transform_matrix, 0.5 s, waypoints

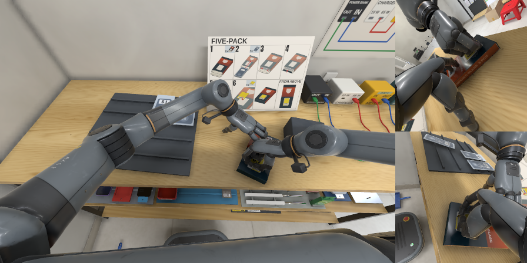R 343 -214 27, -22 14 -96, 78 62 -9, 0, tips 17 44 107, 25 55 109, 6 45 63, -14 43 56. L 468 -206 21, 6 -19 -98, 58 81 -12, 96, tips 17 28 115, 31 -121 115, 6 -122 115, -20 -122 112. Base. Head -4 53. Camera 124 -5 534, 60 -4 -80, -7 -100 0
right matrix: -0.582 0.782 -0.224 0.343 0.773 0.617 0.145 -0.214 0.251 -0.089 -0.964 0.027; gripper: 0.000; thumb: 0.017 0.044 0.107; index: 0.025 0.055 0.109; middle: 0.006 0.045 0.063; ring: -0.014 0.043 0.056
left matrix: -0.814 0.578 0.056 0.468 0.560 0.807 -0.187 -0.206 -0.153 -0.120 -0.981 0.021; gripper: 0.096; thumb: 0.017 0.028 0.115; index: 0.031 -0.121 0.115; middle: 0.006 -0.122 0.115; ring: -0.020 -0.122 0.112
base: 0.000 0.000 0.000
head: -0.073 0.921

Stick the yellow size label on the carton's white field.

right matrix: -0.582 0.782 -0.223 0.344 0.773 0.617 0.146 -0.215 0.252 -0.088 -0.964 0.031; thumb: 0.020 0.055 0.100; index: 0.024 0.043 0.101; middle: 0.006 0.045 0.064
left matrix: -0.811 0.581 0.076 0.468 0.565 0.809 -0.161 -0.205 -0.155 -0.088 -0.984 0.014; thumb: 0.017 0.029 0.115; index: 0.030 -0.114 0.117; middle: 0.006 -0.120 0.116; ring: -0.019 -0.122 0.112
